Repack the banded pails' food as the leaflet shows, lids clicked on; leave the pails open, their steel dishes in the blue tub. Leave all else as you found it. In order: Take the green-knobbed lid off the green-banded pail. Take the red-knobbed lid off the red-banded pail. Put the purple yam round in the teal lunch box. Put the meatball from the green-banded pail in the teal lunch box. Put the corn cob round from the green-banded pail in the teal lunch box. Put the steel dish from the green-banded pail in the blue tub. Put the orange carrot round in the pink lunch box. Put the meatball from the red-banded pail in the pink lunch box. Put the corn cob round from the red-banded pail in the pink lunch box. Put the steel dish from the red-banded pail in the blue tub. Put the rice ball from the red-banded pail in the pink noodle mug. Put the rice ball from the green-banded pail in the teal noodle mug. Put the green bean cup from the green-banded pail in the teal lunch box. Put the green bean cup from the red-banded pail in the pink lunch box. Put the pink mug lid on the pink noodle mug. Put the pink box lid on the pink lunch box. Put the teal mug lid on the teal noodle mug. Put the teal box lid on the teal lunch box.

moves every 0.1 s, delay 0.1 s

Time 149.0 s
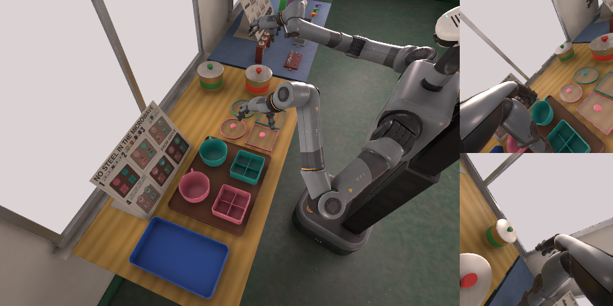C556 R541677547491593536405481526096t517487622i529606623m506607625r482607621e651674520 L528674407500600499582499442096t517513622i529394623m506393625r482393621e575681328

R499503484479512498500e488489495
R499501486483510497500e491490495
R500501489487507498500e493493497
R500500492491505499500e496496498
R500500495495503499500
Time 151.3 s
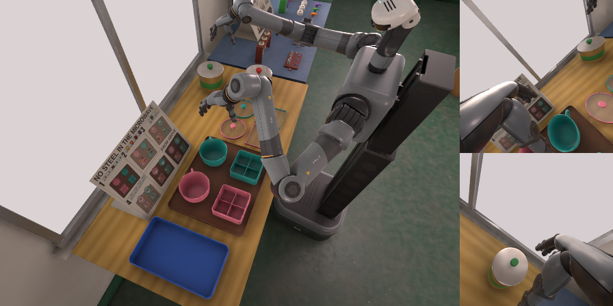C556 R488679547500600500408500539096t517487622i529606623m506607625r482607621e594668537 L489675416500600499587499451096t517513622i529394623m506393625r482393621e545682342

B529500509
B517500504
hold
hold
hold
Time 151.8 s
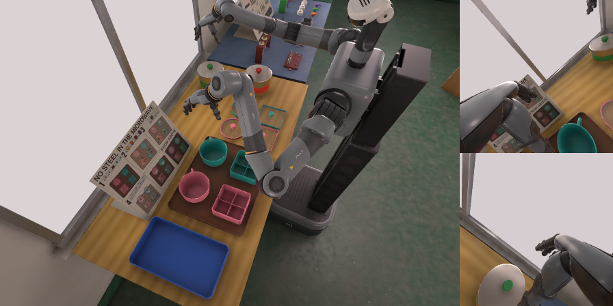C556 R472680549500600500407500536096t517487622i529606623m506607625r482607621e578668542 L477675418501600499589499454096t517513622i529394623m506393625r482393621e535682345

hold
hold
hold
hold
hold
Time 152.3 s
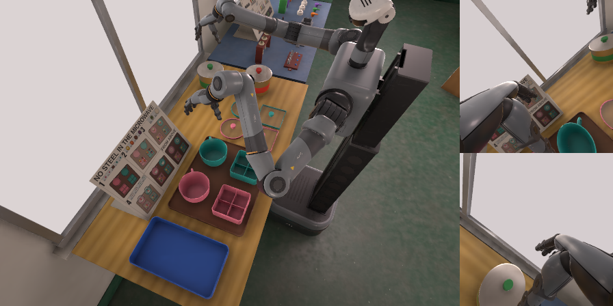C556 R473679548500600500407500536096t517487622i529606623m506607625r482607621e579668542 L478674417500600499589499454096t517513622i529394623m506393625r482393621e536682345

hold
hold
hold
Rr500495501
Rr502473499
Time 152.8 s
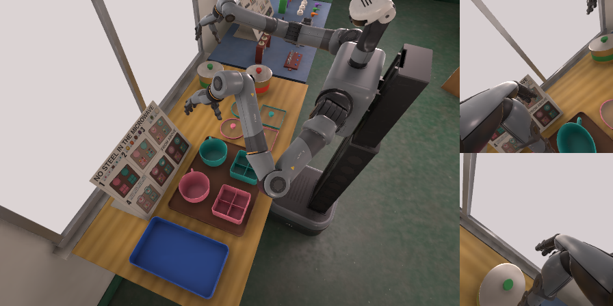C556 R473679548500600500407500536096t517487622i529606623m506607625r482607621e579668542 L478674417500600499589499454096t517513622i529394623m506393625r482393621e536682345

Rr505441478
Rr504441453
Rr502465449
Rr500491467
Rr500499491
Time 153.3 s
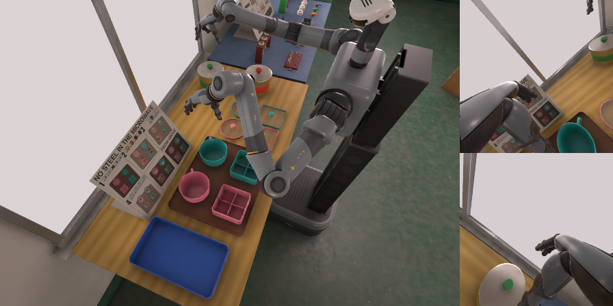C556 R473679548500600500407500536096t517487622i529606623m506607625r487543588e579668542 L478674417500600499589499454096t517513622i529394623m506393625r482393621e536682345

Rr500500497
Rr500500498 Li500499500
Lt500505498i501493497m500497498r500499500
Lt500514493i502486492m500489494r499493496
Lt500520488i502480487m500483489r499487492
Lt500519487i502483488m500483488r498484489
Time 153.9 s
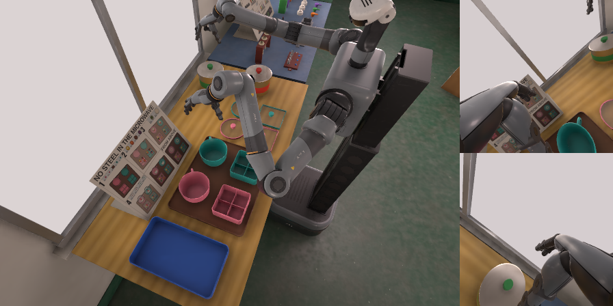C556 R473679548500600500407500536096t517487622i529606623m506607625r487540567e579668542 L478674417500600499589499454096t517521618i530386620m506386621r482389619e536682345

Lt500512490i501488489r498484488
Li501494493m500491493
Lr499493494
Lm500497497
R500504500t500504501i500496501m500496500 L500501504501499500500
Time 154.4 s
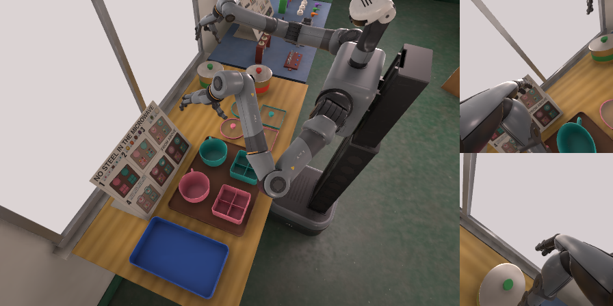C556 R473679548500600500407500536096t517487622i529606623m506607625r487540567e579668542 L478674417500600499589499454096t517537607i532370607m506369608r480370605e536682345

R500514500t500510502i499491501m500490500 L500505514504498499500
R500525500t500511501i499489501m500488500 L500510526508496499500
R499535500t500512501i499488500m500488500 L499515537511494498500
R499539499t500512500i499488500m500488500 L499517544513493498500
R499539499t500512500i499489500m500488500 L500518547515493498500
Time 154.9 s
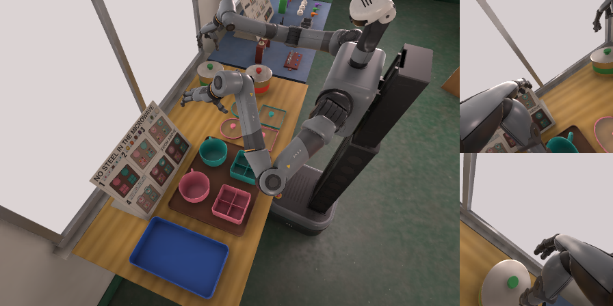C556 R473691548500600500407500536075t517501624i528592625m506593625r487540567e580674542 L477679431502599512592503461096t517537606i532370606m506369607r479369604e534684349

R499534499t500512500i499488500m500488500 L500519548515493498500
R500527499t500503500i500498500m500496500 L500520548515492498500
R500520500t500510499i500495499m500496499r500500499 L500520549516492498500
R500511500t500501500i500497500m500497500r500501500 L500520549516492498500
R500505500t500503500i500495500m500495500r500500501 L501520548515492498500
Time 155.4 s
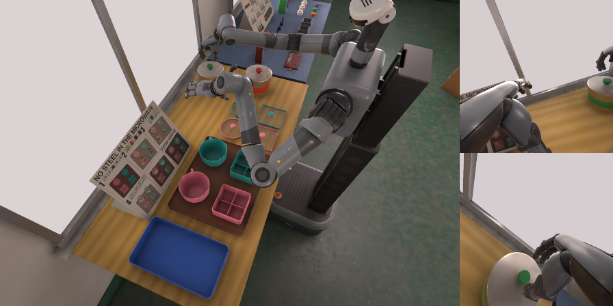C556 R473707548500600500407500536049t517515623i527580624m506581624r487540566e583682541 L477690459503592540597508476096t517537606i532370606m506369607r479369604e531695361

Rt500505500i500497500m500497500r500499500 L501520548515492498500
Rt501518497i499492499m500492498r500500497 L500520549516492498500
Rt500501500i500499500m500499500r500500499 L500521549516493498500
Rr500500501 L500521549515493498500
Rr500500502 L500521549515492498500
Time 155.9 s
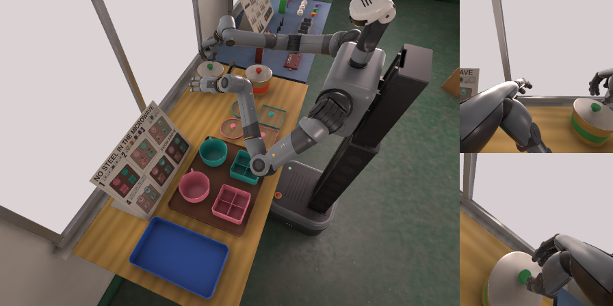C556 R472707548500600500407500536031t518526622i526573624m506573623r487540565e583682541 L477699484499578562599508491096t517537606i532370606m506369607r479369604e534708378

Ri500502500 L501521549515491498500
L501521548515492498500e518516537
L501524547515492498500e519513536
L500529544514492498500e522511535
L500534538512494498500e516506527
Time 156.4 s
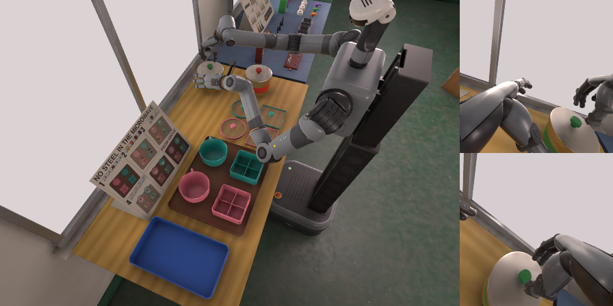C556 R472707548500600500407500536043t517517624i526576624m506576624r487540567e583682541 L477712514491556582600503509096t517537606i532370606m506369607r479369604e542717399

L501539526509496499500e505501513
L500538514505497500500e499499503
R500500499 L499532505502498500500e496498498
L499523500e495498497
L499514499e498499498
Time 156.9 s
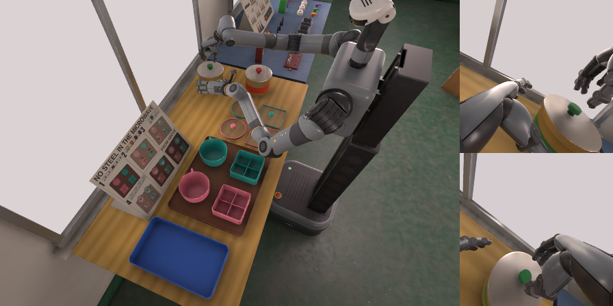C556 R472707548500600500407500536043t517517624i526576624m506576624r487540567e583682541 L477730524486547587599500515096t517537606i532370606m506369607r479369604e545718406

L499506499
hold
hold
L500500500
hold
R500503500 L500501503
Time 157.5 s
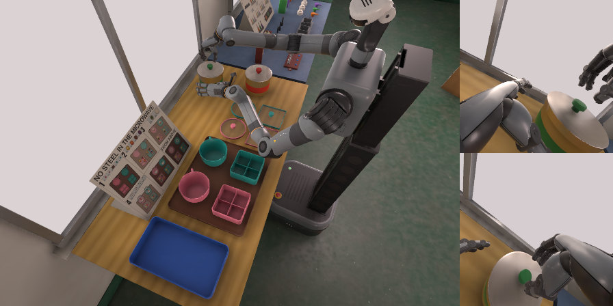C556 R473707548500600500407500536043t517517624i526576624m506576624r487540567e583682541 L477732524486547587599500515096t517537606i532370606m506369607r479369604e544717406

R501512500 L501504511
R501519499 L501508519501500500500
R501520500 L499511523
R500519500 L498511523
R500514499 L498511520
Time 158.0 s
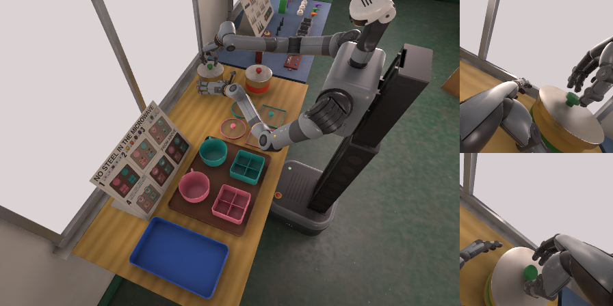C556 R473715548500600500407500536043t517517624i526576624m506576624r487540567e584685541 L476736533486546587599500515096t517537606i532370606m506369607r479369604e545716414

R500509499 L498509516
L499506511
L500504507
L500501504
hold
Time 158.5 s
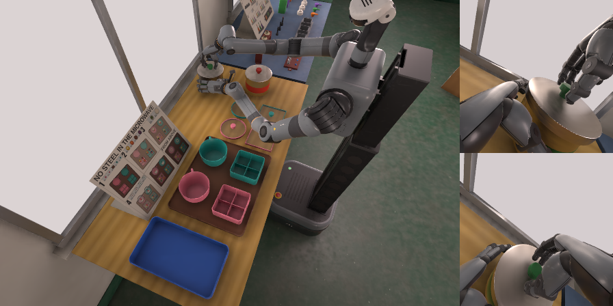C556 R473719547500600500407500536043t517517624i526576624m506576624r487540567e585687540 L476740540486546588599500515096t517537606i532370606m506369607r479369604e546713423

hold
Rt500503500i500499500m500499500
Rt500506500i500496500m500495500
hold
Rt500505500i500496500m500495500
Rt500504500i500496500m500495500
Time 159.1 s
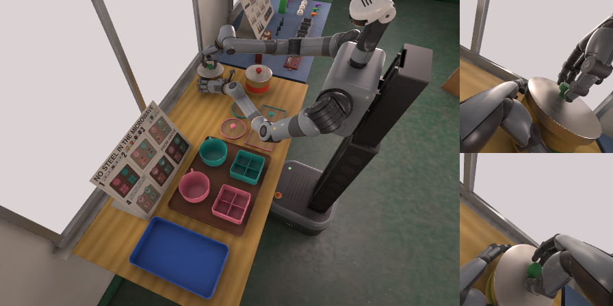C556 R473718547500600500407500536035t517522624i526573624m506572624r487540567e585687540 L476740540486546587599500515096t517537606i532370606m506369607r479369604e546713423

Rt500504500i500496500
Rt500504500i500496500m500495500
Rt500504500i500496500m500501500
Rt500499500i500496500
Rt500508498i500497499m500495498r500500499 L500500500
Rt501519494i499492497m500489496r500500497
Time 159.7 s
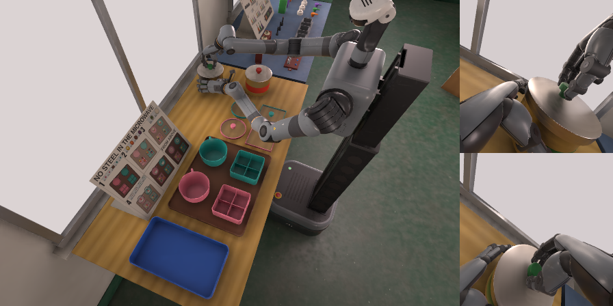C556 R473718547500600500407500536026t517526624i525568625m506570625r487540567e585687540 L476740540486546587599500515096t517537606i532370606m506369607r479369604e546713423

Rt502520494i499491498m500489497
R501500500t502522493i499490497m500489496r500500497
Rt502521493r500500497
Rr500500497
Rr500500497
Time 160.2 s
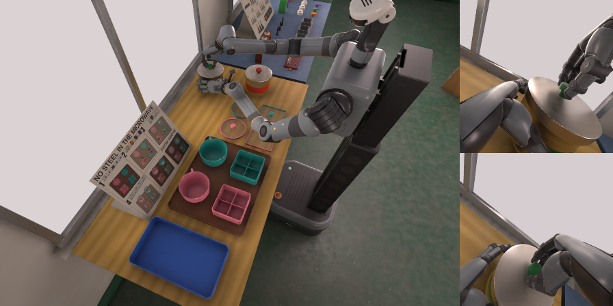C556 R473718547500600500407500536023t517528623i525567624m506568624r487540563e585687540 L476740540486546587599500515096t517537606i532370606m506369607r479369604e546713423

hold
Rr500500497 Lt500498503i500502503m500502503
Lt501494505i500502502
Lt501489508i500502502
Rr500501499 Lt501492506i500502502m500502503
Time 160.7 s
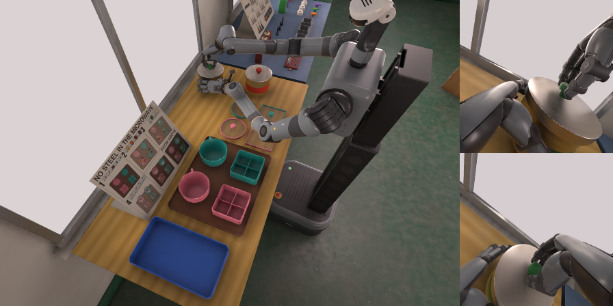C556 R473718547500600500407500536022t517529623i525567624m506568624r487540558e585687540 L476740540486546587599500515096t517533610i532372608m506371610r479369604e546713423

Lt501495504i500502502
Lt501496503i500502502m500502502
Rr500501499 Lt501495503i500502502m500502502
Lt501495503i500502502m500502502
Lt500495503i500502502m500502503
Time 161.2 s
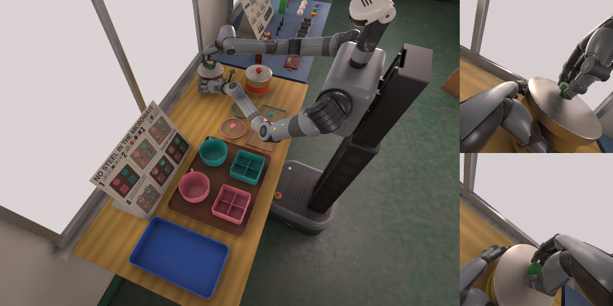C556 R473718547500600500407500536022t517529623i525567624m506568624r487541557e585687540 L476740540486546587599500515096t518524616i531374611m506373613r479369604e546713423

Lt500498502i500502502m500502503
Li500502502
Lt500498501i500502502m500502502
Lt501496502i500502502m500502503
Lt501495502i500502502m500502502
R500499500 Lt501495502i500502502m500503503
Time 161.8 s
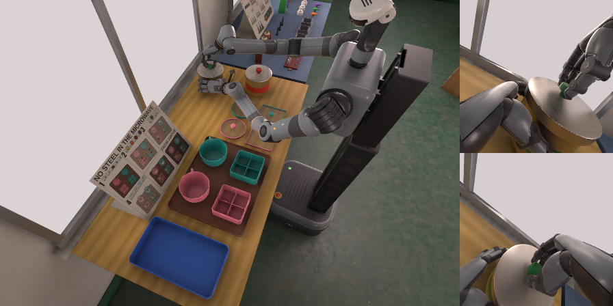C556 R473718547500600500407500536022t517529623i525567624m506568624r487542557e585687540 L476740540486546587599500515096t519520619i531378614m506376617r479369604e546713423

R500498500 Lm500504503
R500497500 L500500500t500498501m500504503
Rt502522493i499489497m500488496r500501500 Lm500505503
R500496500t503525491i499487496m500487495 Lm500506502
R500495499t503528490i499486496m500485495 Lm500506502
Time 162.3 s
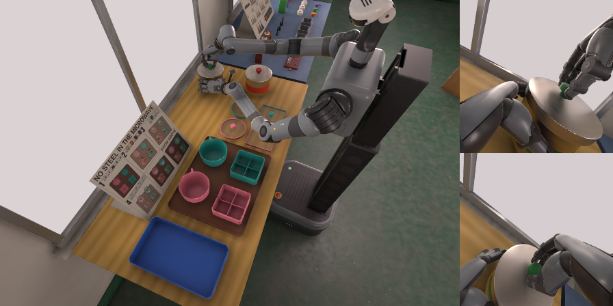C556 R473718548500600500407500536022t517529623i525567624m506568624r487542557e585687540 L475740540486546587599500515096t519519620i531377615m506381621r479369604e546713423

R500494499t503529489i499485496m500485494 Lm500506502
R500493499
R501495499t503524491i499488496m500487495
R501495500t503520493i499490497m500489496
R501494501 Lm500506501
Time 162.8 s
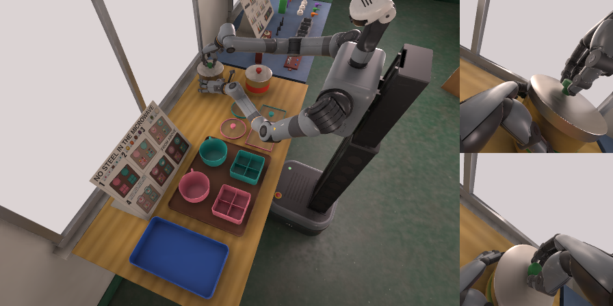C556 R473716547500600500407500536022t517529623i525567624m506568624r486543557e585686540 L475740540486546587599500516096t519519620i531378616m506385623r479369604e546713423

R500493500t503522493m500488496 Lm500507502
R500493500t503525491i499488496m500487495 Li500502501
R500495500t503528489i499487496m500485494 Lm500507502
R500497500t504529489i499486496
hold
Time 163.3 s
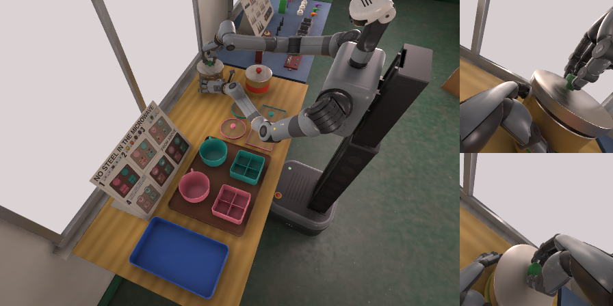C556 R473713548500600500407500536022t517529623i525567624m506567624r486543557e584685541 L475740540486546587599500516096t519519620i531380616m506386624r479369604e546713423

hold
L502494490t500498501m500501500e497504487
L503487478t500499500m500501500e496509474
R501499499 L504480469t500502499i500499499m500497499r500499499e495511464
Re501497503 L505473465t499506496i500499498m500494496e491507461
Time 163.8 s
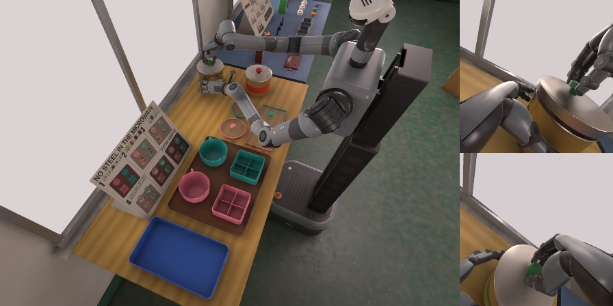C556 R473713548500600500407500536022t517529623i525567624m506568624r486543557e584685541 L476736534486547587599500515096t519518620i531380617m506388624r479369604e545715418

L504463475t499509495i501496496m500491493r500501500e488499471
R500497500 L502453488t499511493i501492492m500488489r500501500e486493486
R501489500 L500447495t499513491i501490491m500487488e484490495
R501478498 L499448493498501501500t499512490m500490490e482488496
R500473486 L499454481495503503500i500497497e481487485
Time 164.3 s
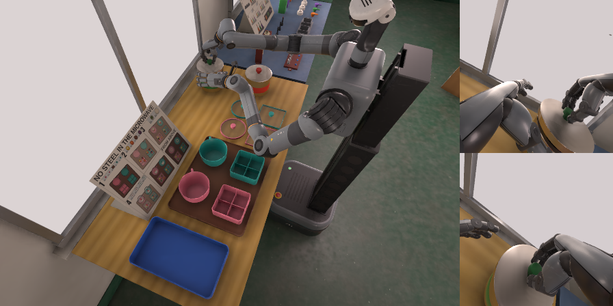C556 R473709547500600500407500536022t517529623i525567624m506568624r486543557e584683542 L478713524486547587599500515096t518529614i532371608m506372611r479369604e539714405

R500475471 L498462467493505504500t500505495m500498498e481486471
R501492459 L497471457491507505500t500502498e483485460
R501509454 L497480452490508506500e487484453
R501519453 L497488450489509507500e491482448
R501520453 L497493449489509507500e495479445
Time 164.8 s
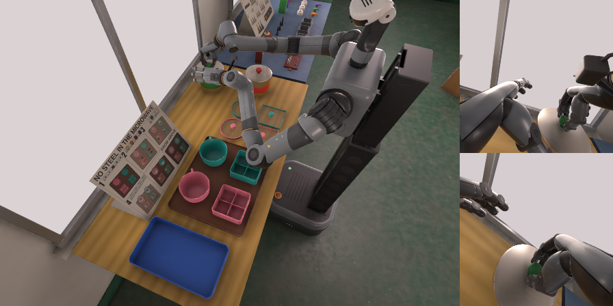C556 R473705529500600500407500536022t517529623i525567624m506568624r486543557e582683539 L477697503491559580599511503096t517537607i532370606m506369607r479369603e530706388

R501521453 L497495448489509507500
R501521453500499499500 L497497447488509507500
R501523454 L497498447488509507500
R501527458 L497499448489508507500e512461448
R501534466 L497499449489508507500
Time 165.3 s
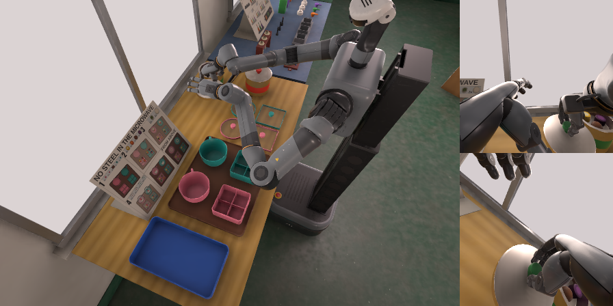C556 R474716505501600500407500536022t517529623i525567624m506568624r486543557e579690529 L476696476494573568596522484096t517537606i532370606m506369607r479369603e531692358

R501540476 L498498449488508507500
R501542487 L498498449488509506500
R501538495 L498498449489508506500
R500529499 L498498454490507506500
R500520500e503504499 L499499461491507505500e525458485
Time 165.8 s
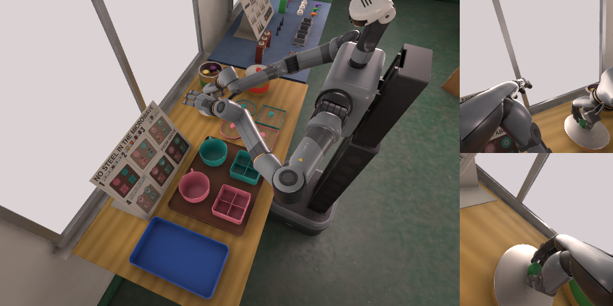C556 R474738494501600500407501536022t517529623i525567624m506568624r486543557e580698522 L475695445493586550588529462096t517537606i532370606m506369607r479369603e544663334

R501514500e502502501 L499500462491507505500e525486487
R500509501e503501501 L498500455490507506500e529505485
R500505500e501500500 L497499448489507507500e532511485
Re501501499 L497499446488508507500e531512487
L497500448488508506500e527513490
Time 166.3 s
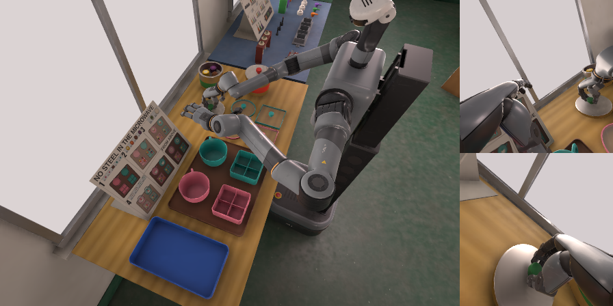C556 R474743494500600500407500536022t517529623i525567624m506567624r486543557e581699521 L475695420489593535577530444096t517537606i532370606m506369607r479369603e559655326

L497501454489507505500e522513493
L498501460491506505500e517511496
L498501467493504504500
L499500477495503502500
L499501487496502501500
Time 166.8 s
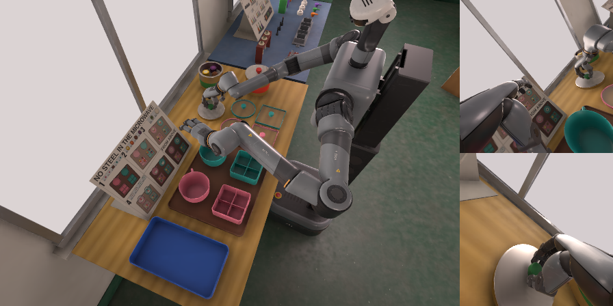C556 R474743494500600500407500536022t517529623i525567624m506567624r486543557e581699521 L474695399483596521567527431096t517537606i532370606m506369607r479369603e571662322

L499501494
hold
L499500499
hold
hold
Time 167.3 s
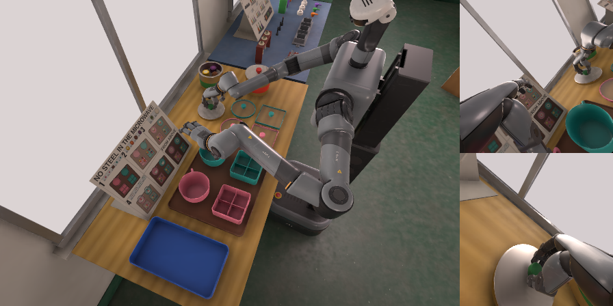C556 R474743494500600500407500536022t517529623i525567624m506567624r486543557e581699521 L474695396483597519565526429096t517537606i532370606m506369607r479369603e572663322

R500500500500500500500
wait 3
Rt503521493i499490497m500489496
R500502500t501506498i500497499m500497499
Rt500499500i500501500m500501500
R501502500t500499500i500502500
Rt500499500i500502500m500502500
Rt500498500i500502500m500502500
Rt500493500i501506500m500506500r500499502
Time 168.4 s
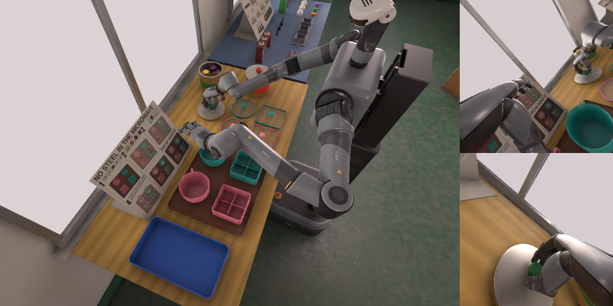C556 R474744494500600500407500536027t517526623i526569624m506570624r486543557e581699521 L473695396483597519566526429096t517537606i532370606m506369607r479369603e572663322

Rt500490500i501509500m500509500r500499505
R500500500t500493500i501506500m500506500r500499505
Ri500502500m500502500r500499505
Rm500499500r500499505
Rr500499504
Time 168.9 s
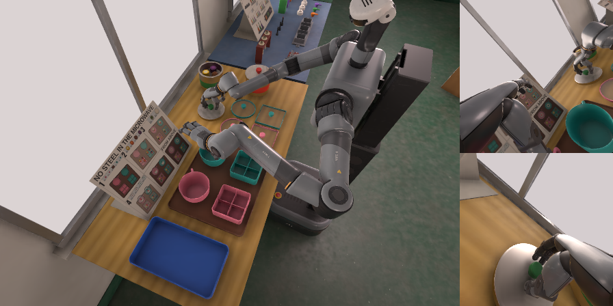C556 R474744494500600500407500536043t517518623i526577624m506578624r487542562e581700521 L473695396483597519566526429096t517537606i532370606m506369607r479369603e572663322

Rr500499503
Le499514502
Le499528504
Le499533506
Le497532508
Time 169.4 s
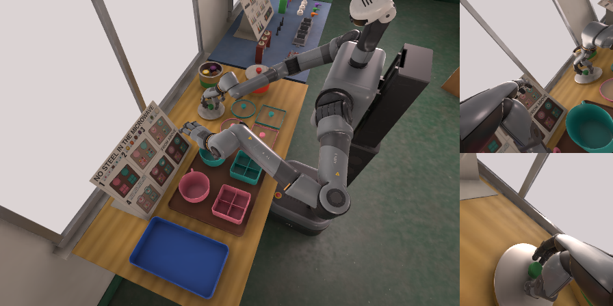C556 R474744494500600500407500536043t517517623i526577624m506577624r487540566e581699521 L473695396482597519566526429096t517537606i532370606m506369607r479369603e572669323

L501500501e496533511
L502501503500500499500e495534513
R500499500 L504502512501500497500e492525512
R500497500 L508503522503501495500e491511507
R500488500 L512504533504502493500
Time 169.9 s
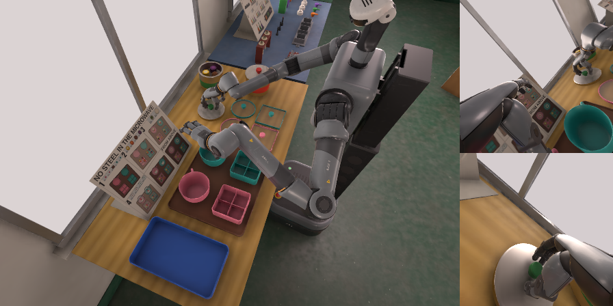C556 R474744494500600500407500536043t517517623i526577624m506577624r487540567e581699521 L474696398484597520566525429096t517537606i532370606m506369607r479369603e569686329

R501478500 L515506542505502491500
R502467501 L517506546505502490500
R503458503 L518507548506503490500
R508453506 L518507548506503489500
R514454509e501489515 L518507548506502489500
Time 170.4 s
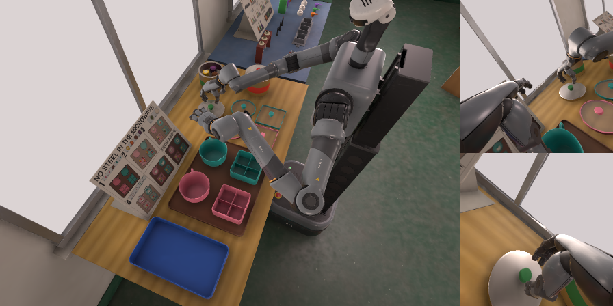C556 R475730494500600500407500536043t517517623i526577624m506577624r487540567e580696524 L483699421502596529567520429096t517537606i532370606m506369607r479369603e560685331

R521459514e507492519 L518507549506502490500
R528464518499500499500e513497521 L518508549507502490500
R535473523 L518508549507502489500
R539480525 L518507549507502489500
R541488527 L518507549507502490500
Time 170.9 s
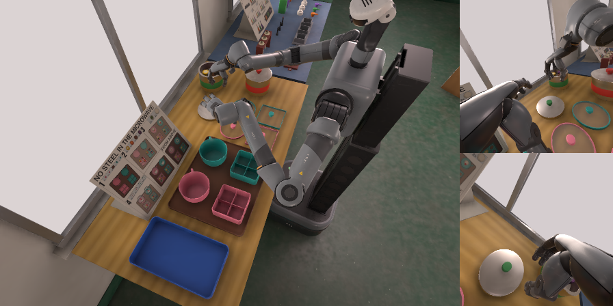C556 R488709503500600499407500536043t517517623i526577624m506577624r487540567e586694534 L493703448523589539568514428096t517537606i532370606m506369607r479369603e547687339

R542494528 L518508549506502490500
R542497528 L518508549506502489500
R542500528 L518508549507502489500
R543501528 L518509549507502490500
R543501528 L518509549506502490500
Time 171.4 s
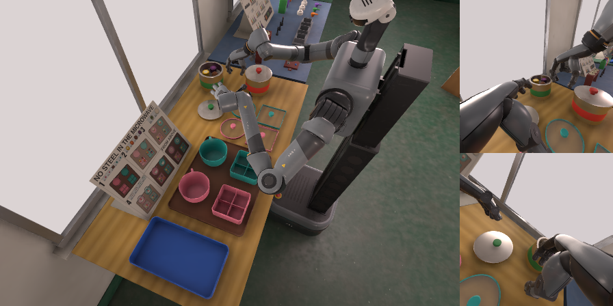C556 R508704516499600499407500536043t517517623i526577624m506577624r487540567e606699545 L503707473540579546567508427096t517537606i532370606m506369607r479369603e537697356

R543501528e546501513 L518508549506502489500
R542501528 L518509549506502489500
R538501525 L518509550507502490500
R533501521 L518510549507502490500
R524505516 L517516546506501490500
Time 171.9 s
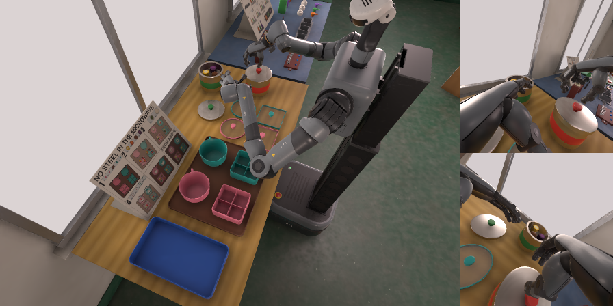C556 R533705533499600500407500536043t517517623i526577624m506577624r487540567e631701551 L514712503559562552565503424096t517537606i532370606m506369607r479369603e533707377

R516508511 L515523543505501490500
R508508506 L511530532504501493500
R502506501 L507535520503500496500
L503532509502499498500
L501525503
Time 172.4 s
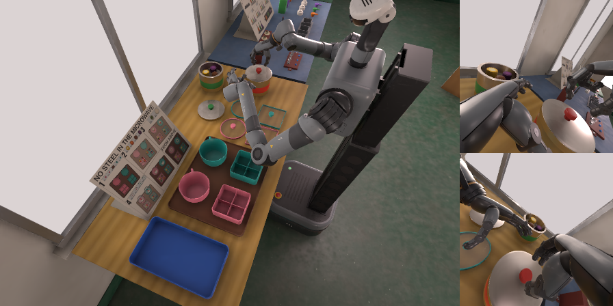C556 R541708539500600499407500536043t517517623i526577624m506577624r487540567e642702550 L522724523569548555562499422096t517537606i532370606m506369607r479369603e537713394

L500516500
L500508500
L500503500
hold
hold
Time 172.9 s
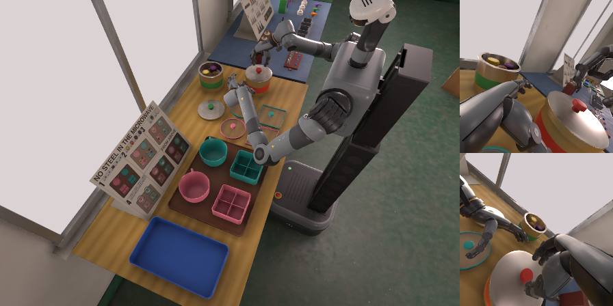C556 R541708539500600500407500536043t517517623i526577624m506577624r487540567e642702550 L522732523569547555563500422096t517537606i532370606m506369607r479369603e539714395

hold
R500508501 L508503504
R500516501 L516507508
R500519500 L519510512
R500518500 L520511514
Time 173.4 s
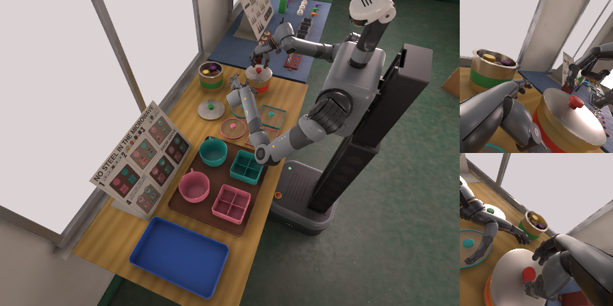C556 R541712539500600500407500536043t517517623i526577624m506577624r487540567e643702549 L527734526569547556563500422096t517537606i532370606m506369607r479369603e540716395

R500514500 L518511513
R500510500 L514510511
R500505500 L511507508
L508505506
L504503503
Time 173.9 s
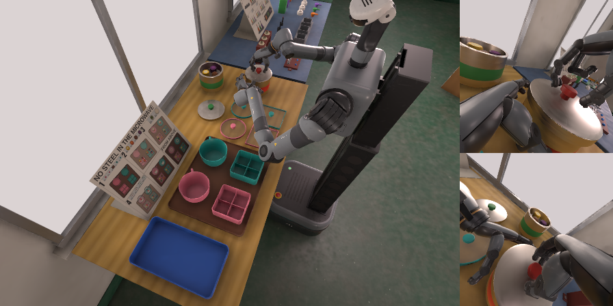C556 R541718539500600500407500536043t517517623i526577624m506577624r487540567e646704548 L534739532569547556563500422096t517537606i532370606m506369607r479369603e545718400

L501501501
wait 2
Rt500504500i500496500m500495500
hold
Rt500504500i500496500m500495500
Rt500504500i500496500m500495500
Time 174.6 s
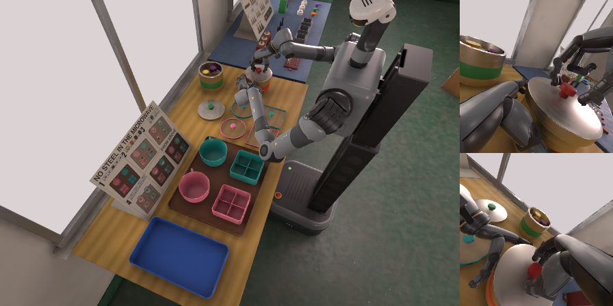C556 R541718539500600500407500536037t517520623i526574624m506573624r487540567e646704548 L535740533569547556563500422096t517537606i532370606m506369607r479369603e545719401

Ri500496500m500495500
Rt500503500i500496500m500495500
Rt500503500i500496500m500501500
Rt500503500i500496500m500501499
Rt500503500i500501500
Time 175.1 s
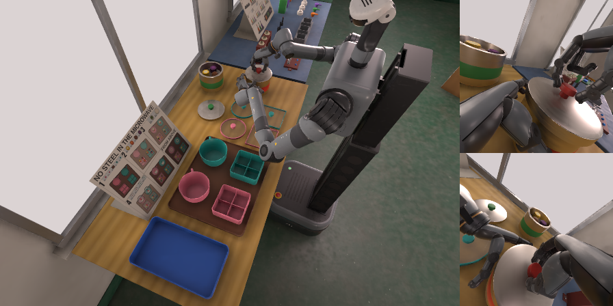C556 R541718539500600500407500536028t517524623i525569624m506569625r487540567e646704548 L535740533569547556563500422096t517537606i532370606m506369607r479369603e545719401

Rt500504500
Rt500499500i500499500
Rt501508498i499493499m500496499r500500499
Rt501515496i499489498m500492498r500500497
Rt502521494i499488497m500490497
Rr500500497
Rt502521493i499488496m500491497r500500497
